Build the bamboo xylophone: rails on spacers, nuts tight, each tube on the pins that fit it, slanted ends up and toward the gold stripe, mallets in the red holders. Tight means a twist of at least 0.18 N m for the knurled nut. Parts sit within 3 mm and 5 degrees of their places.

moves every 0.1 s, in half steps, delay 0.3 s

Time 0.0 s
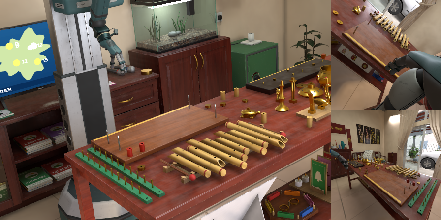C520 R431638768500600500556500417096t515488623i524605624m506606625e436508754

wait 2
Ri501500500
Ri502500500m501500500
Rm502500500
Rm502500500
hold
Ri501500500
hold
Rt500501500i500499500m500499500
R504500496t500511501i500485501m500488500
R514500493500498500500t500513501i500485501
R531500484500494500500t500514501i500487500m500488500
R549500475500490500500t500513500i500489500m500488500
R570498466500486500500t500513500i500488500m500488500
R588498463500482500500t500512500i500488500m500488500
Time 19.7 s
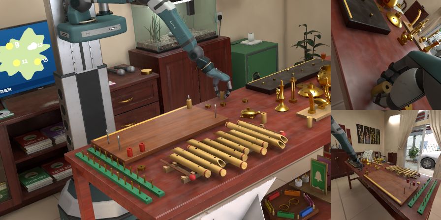C520 R551683774500600500595500469015t515529625i524559626m506558626e471560795

Rt501511498
Rt501511497
Ri498493497m500496498
R500498500t502511497i498492497
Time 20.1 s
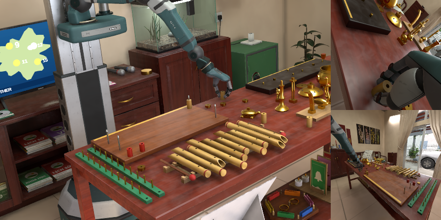C520 R550683774500600500595500469013t515531624i525559626m507559625e471560795

R500490500
R500478500t502512497
R500456500
R500434498m499495498
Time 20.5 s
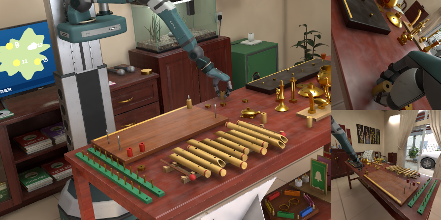C520 R550682774500600500595500469013t515531624i525558626m507559625e471560796

R501414486500502500500t502513496
R500406470500504500500i498492497
R497422442500510500500t502514496i498491497
R495446418500514502500
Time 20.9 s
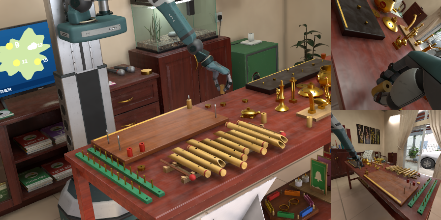C520 R551670773500600500595500469013t515531624i525558626m506559625e470549795

R490472397500516502500
R488488389500516500500i497491497
R482498387500518500500
R478500389500518500500
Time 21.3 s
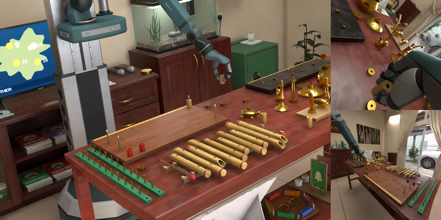C520 R550658757500600500592500461012t515531624i525558626m506559625e466542789

R474498388500518500500
R470498390500516500500
R466498390498516500500
R464498396498516500500
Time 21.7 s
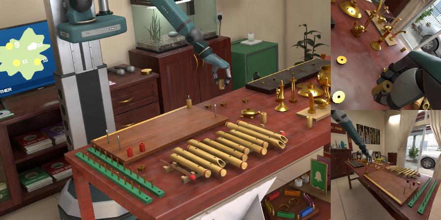C520 R546658735500600500586500449012t515531624i524558626m506559625e462547780

R467498408500514500500
R470500424500512500500
R477500447500508500500
R484498465498506498500
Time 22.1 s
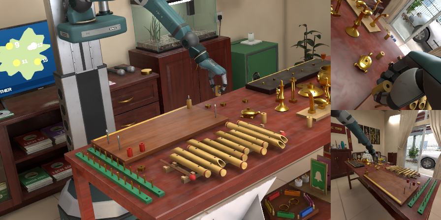C520 R540657716500600500581500441012t515531624i524558626m506559625e459551773

R493498484
hold
hold
hold
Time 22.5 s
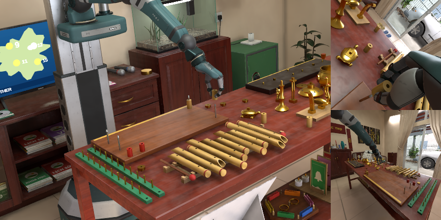C520 R536657706500600500577500436012t515531624i524558626m506559625e455555768

R500506500
R500514500500500502500
R500520502t502513496i498489496m500496499
R500524502
R500524500500500500500
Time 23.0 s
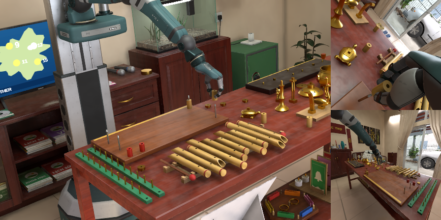C520 R536658706500600500577500436012t515531624i524558626m506559625e455556768

R498530500
R498540500
R500550500
R500554500
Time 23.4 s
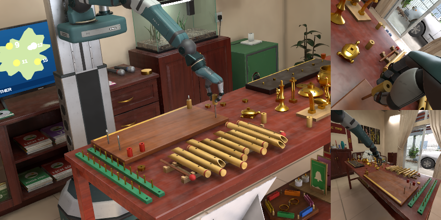C520 R536664706500600500577500437012t515531624i525558626m506559625e456561768

R498552500
R498538500
R500524500
R500512500
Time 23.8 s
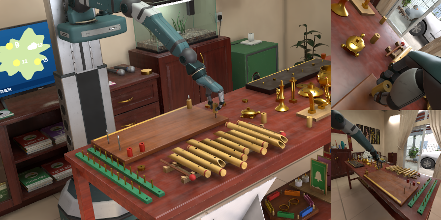C520 R536674706499600500577501437012t515531624i525558626m506559625e455572768

hold
hold
hold
Rt501506498i499495498m500498499
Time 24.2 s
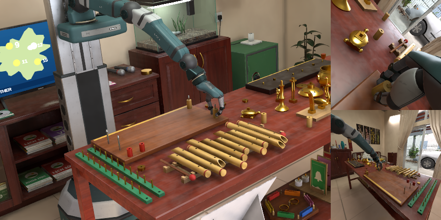C520 R536678706500600500577500437012t515531624i525558626m506559625e455576768

Rt500501500i500499500m500499500
Rt500498500i500502500m500502500
Rt500496500i500504500m500505500
Rt500491500i500513500m500511500
Ri499513499m500511500
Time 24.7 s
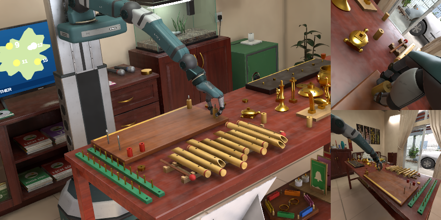C520 R536678706500600500577500437014t514530624i525559626m506559625e455576768

Rt501497500i499508500m500506500
Ri499501500
Rm501500500
hold
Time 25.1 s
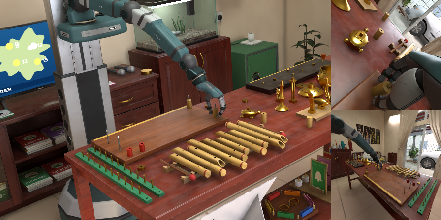C520 R536678706500600500577500437034t514522624i524571625m506570625e455576768

hold
R500490500
R500478500
R500456500
R500440500
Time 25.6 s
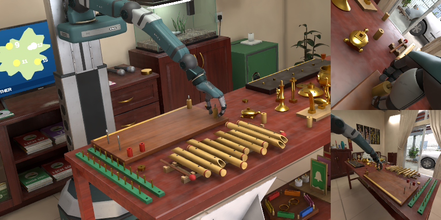C520 R536677706500600500577500437033t515523624i524570626m507571625e455575768

R500418500
R500402500
R500394500
R498398500
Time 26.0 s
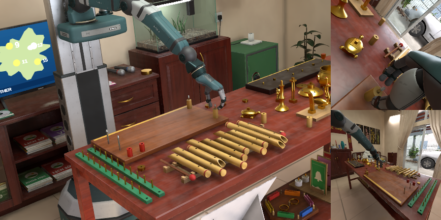C520 R536668706500600500577500437033t515523624i524570626m507571625e456567768

R500410500
R500424500
R500448500
R500468500
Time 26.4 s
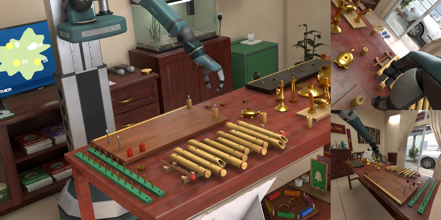C520 R536647706500600500577500437033t515523624i524570626m507571625e455548768

R500486500
hold
hold
hold
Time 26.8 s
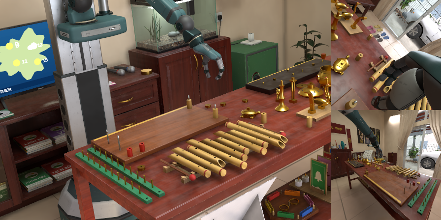C520 R536637706500600500577500437033t515523624i524570626m507571625e453539770

B505500502
B514500506
B525500512
B535501517
B545501521
